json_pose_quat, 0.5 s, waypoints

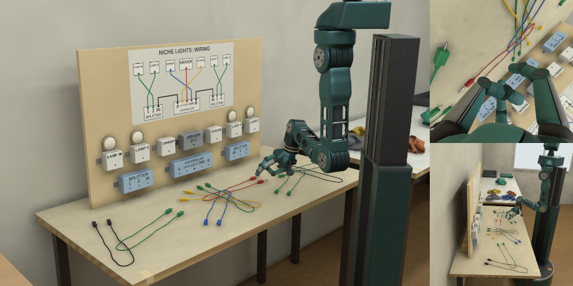R 294 -229 85, 76 -15 -63, 62 -12 78, 35, tips 0 29 106, 21 12 152, -21 12 152. Base. Camera 402 1573 735, 4 -96 -28, -100 -4 -1
{"arm": {"position": [0.294, -0.229, 0.085], "rotation": [0.332, 0.696, 0.575, 0.273], "gripper": 0.035, "thumb": [0.000, 0.029, 0.106], "index": [0.021, 0.012, 0.152], "middle": [-0.021, 0.012, 0.152]}, "base": [0.000, 0.000, 0.000]}

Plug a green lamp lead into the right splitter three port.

{"arm": {"position": [0.294, -0.230, 0.085], "rotation": [0.334, 0.698, 0.571, 0.273], "thumb": [0.000, 0.030, 0.106], "index": [0.020, 0.012, 0.152], "middle": [-0.020, 0.012, 0.152]}, "base": [0.127, -0.015, -0.248]}
